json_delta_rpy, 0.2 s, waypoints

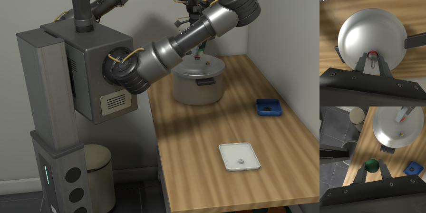R 463 -124 1125, -2 34 -94, 100 5 0, 34. L 600 41 1037, 0 0 -100, 78 62 0, 34. Base. Camera -587 -1302 1702, 52 72 -46, 80 -60 -4

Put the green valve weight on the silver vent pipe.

{"right": {"position": {"x": 0.0, "y": 0.0, "z": 0.6}, "grip": 0.00}, "left": {"position": {"x": -0.5, "y": 0.0, "z": 0.9}, "rotation": {"roll": 0.1, "pitch": 0.0, "yaw": 29.2}}}
